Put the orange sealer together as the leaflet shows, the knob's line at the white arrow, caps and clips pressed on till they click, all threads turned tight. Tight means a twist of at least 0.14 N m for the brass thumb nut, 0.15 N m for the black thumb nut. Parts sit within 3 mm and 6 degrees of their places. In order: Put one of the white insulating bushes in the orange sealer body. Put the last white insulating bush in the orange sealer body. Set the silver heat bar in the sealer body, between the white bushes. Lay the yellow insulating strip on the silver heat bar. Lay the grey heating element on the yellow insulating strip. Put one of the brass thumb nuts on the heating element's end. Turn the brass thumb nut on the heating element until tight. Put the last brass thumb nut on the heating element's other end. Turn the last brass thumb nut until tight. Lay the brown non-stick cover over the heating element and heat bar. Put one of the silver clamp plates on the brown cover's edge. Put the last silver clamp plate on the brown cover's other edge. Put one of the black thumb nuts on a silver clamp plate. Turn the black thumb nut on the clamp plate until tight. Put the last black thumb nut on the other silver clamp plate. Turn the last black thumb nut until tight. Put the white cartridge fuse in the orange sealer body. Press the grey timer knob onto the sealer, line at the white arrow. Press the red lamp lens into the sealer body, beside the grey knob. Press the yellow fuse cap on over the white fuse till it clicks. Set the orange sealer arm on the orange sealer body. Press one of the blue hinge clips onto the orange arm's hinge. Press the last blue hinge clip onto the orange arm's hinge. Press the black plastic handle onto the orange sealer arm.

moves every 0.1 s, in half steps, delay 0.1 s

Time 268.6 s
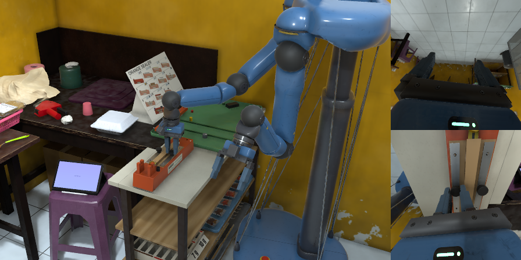C526 R479711623501600500407500537023e547650664 L527685527465583456578500438094e585689599

R502500501500566500500
R502500501500536500500
hold
hold
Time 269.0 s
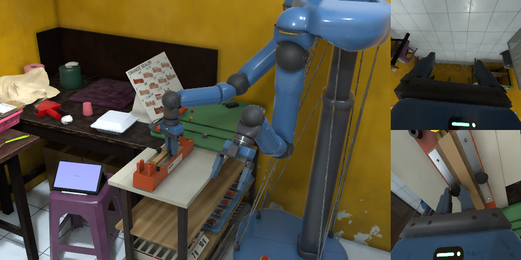C526 R479711623501600500429500571023e547650664 L527685526465583456578500438094e585689599

R502500501500500500510
R502500501500500500508
hold
hold
R500498500499494502500
